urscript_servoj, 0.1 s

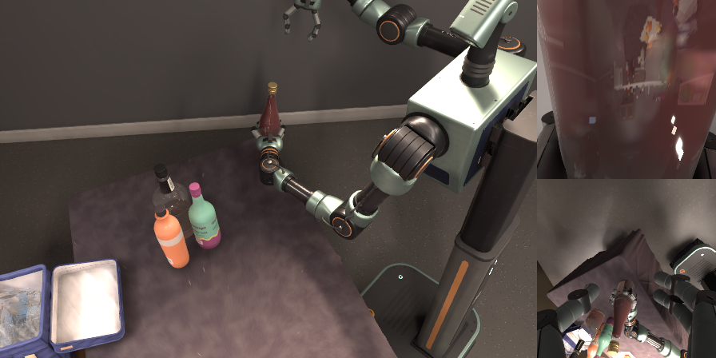R joints 87 -6 33 17 -110 156, 710 -111 381, 11 29 -95, -78 -56 -26, 62, tips 0 -40 145, 12 39 147, -12 39 147. L joints 14 6 78 -86 47 -5, 663 111 151, 70 -72 1, 71 69 13, 24, tips 0 26 143, 12 -15 143, -12 -15 143. Torso joints 788. Camera -261 962 1235, 50 -45 -74, -72 -69 -7
servoj([1.5141, -0.0967, 0.5689, 0.2932, -1.9257, 2.7148]) # right
rq_move(129) # right
set_thumb([0.000, -0.040, 0.145]) # right
set_index([0.012, 0.039, 0.147]) # right
set_middle([-0.012, 0.039, 0.147]) # right
servoj([0.2491, 0.0961, 1.3663, -1.4975, 0.8167, -0.0827]) # left
rq_move(207) # left
set_thumb([0.000, 0.026, 0.143]) # left
set_index([0.012, -0.015, 0.143]) # left
set_middle([-0.012, -0.015, 0.143]) # left
set_torso([0.788])

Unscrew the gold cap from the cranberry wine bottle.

servoj([1.4977, -0.1143, 0.6058, 0.2882, -1.9459, 2.7355]) # right
set_thumb([0.000, -0.040, 0.146]) # right
servoj([0.3288, -0.0241, 1.2903, -1.6970, 0.7772, -0.0490]) # left
rq_move(237) # left
set_thumb([0.000, -0.002, 0.131]) # left
set_index([0.012, -0.002, 0.139]) # left
set_middle([-0.012, -0.002, 0.139]) # left
